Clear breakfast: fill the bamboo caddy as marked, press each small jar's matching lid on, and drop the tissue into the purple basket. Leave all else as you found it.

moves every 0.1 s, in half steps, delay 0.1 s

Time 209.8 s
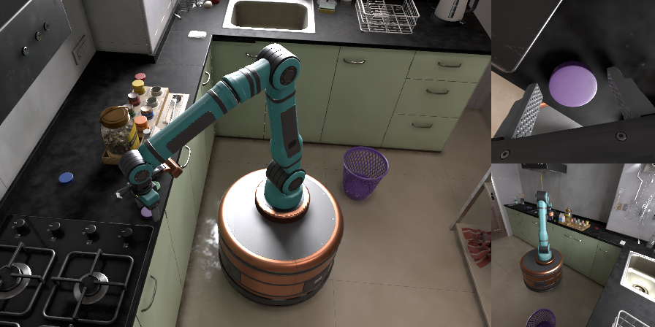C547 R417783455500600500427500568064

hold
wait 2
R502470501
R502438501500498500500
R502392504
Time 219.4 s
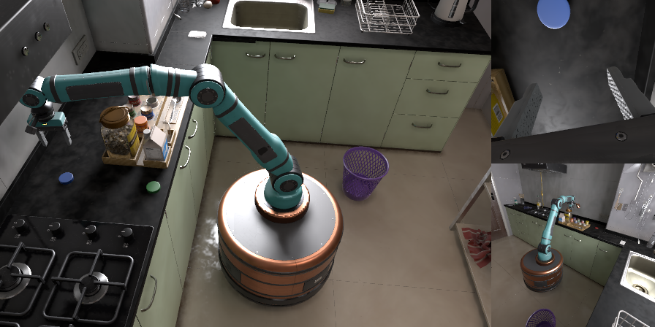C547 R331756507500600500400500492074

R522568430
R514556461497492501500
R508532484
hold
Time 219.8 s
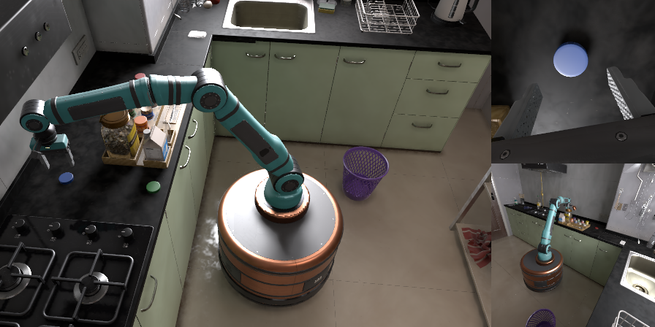C547 R334767493500600500401500484074

R502502501500500500500
R502498501
hold
hold
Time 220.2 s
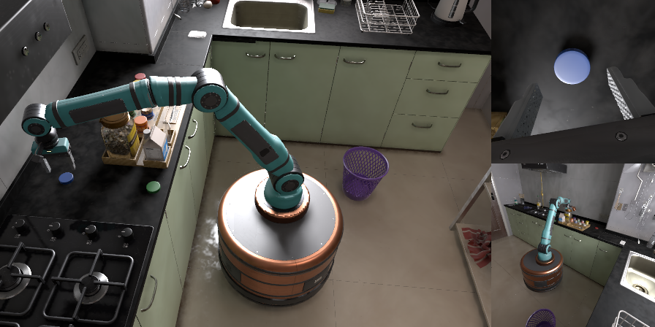C547 R335769492500600500401500483074

hold
hold
R502496504
hold
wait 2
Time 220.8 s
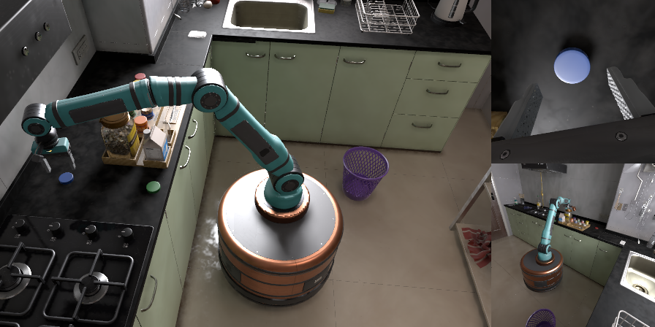C547 R335769492500600500401500483074

hold
R503516502
R504534501
R504554501
R503562499
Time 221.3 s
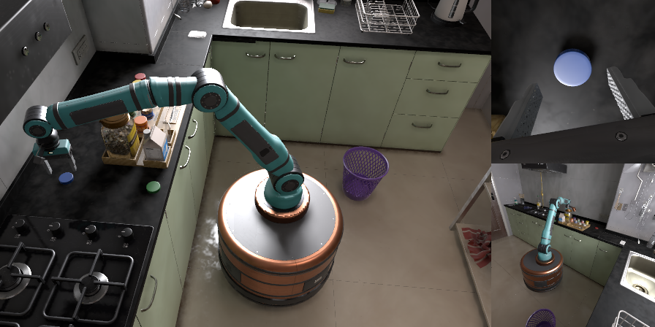C547 R335774493500600500401500483074

R502554501
R502542501
R502522501
hold
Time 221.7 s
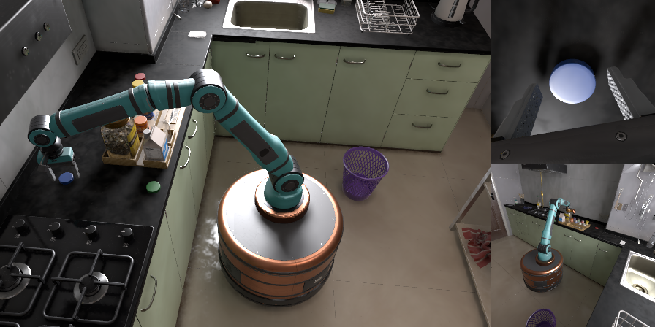C547 R335782493500600500401500483074

hold
R502496501500500500463
hold
hold
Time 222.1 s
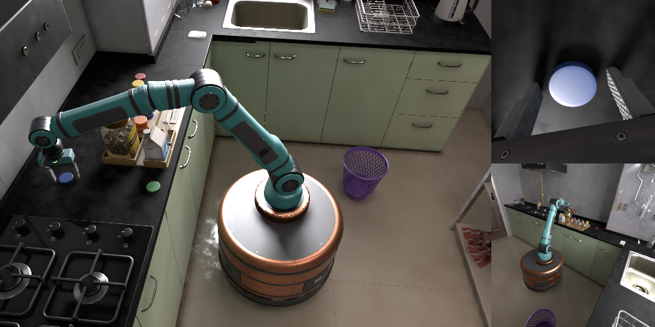C547 R335783493500600500401500483061

hold
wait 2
R503470502
R503442507
R502406530
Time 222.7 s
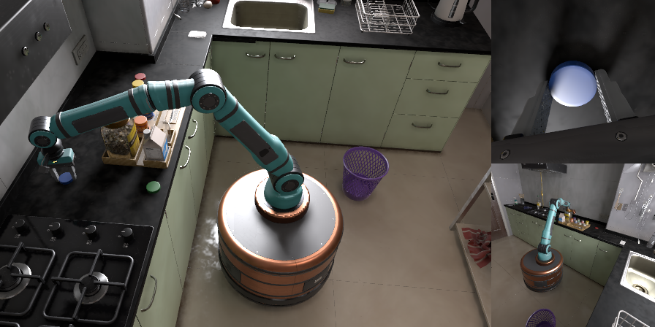C547 R335782493500600500401500483049

R500392562
R501396601
R505414630
R514434650
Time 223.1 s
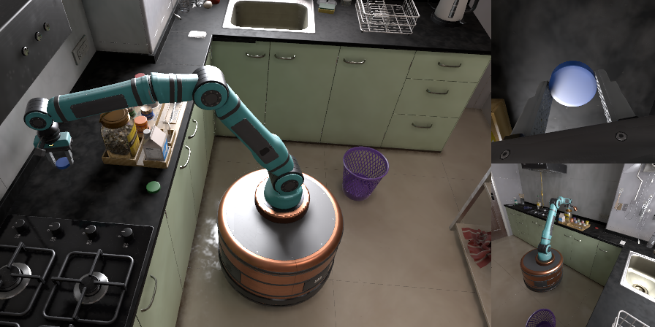C547 R335766501500600500401500483049

R526450658
R540464658502496501500
R554470655503492502500
R572478650508484503500
